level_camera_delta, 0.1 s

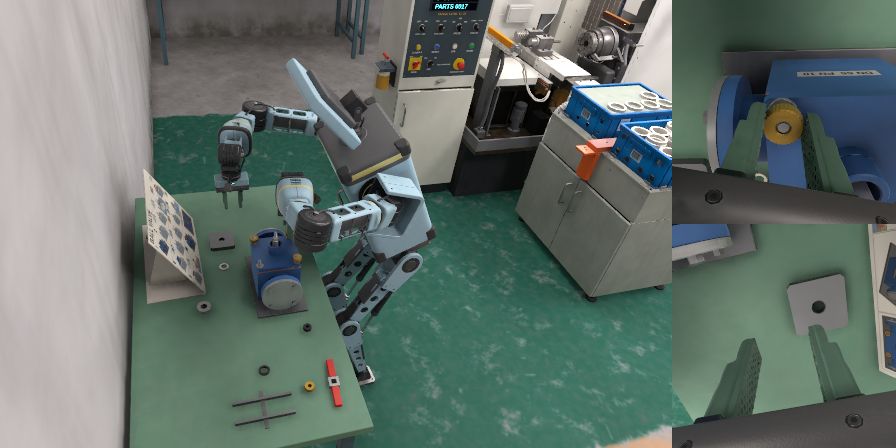R -278 1146 1487, 0 100 0, -96 0 -27, 38. L -68 1175 1390, -1 100 0, 2 0 -100, 29. Base. Camera 1357, 5 63 78, 100 -8 0

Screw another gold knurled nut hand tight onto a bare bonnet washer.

R500500500 L500501501500554500494 B500500500
